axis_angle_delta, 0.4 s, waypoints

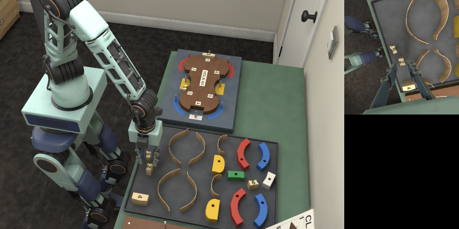R 347 -152 87, 0 1 -100, 100 1 0, 34. Base. Camera 578 -859 1150, -14 65 -75, 98 20 0

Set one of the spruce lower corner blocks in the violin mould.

position: 0.0 -0.4 -3.7; rotation: -0.71 0.00 0.70 0.7
base: 0.0 0.0 0.0
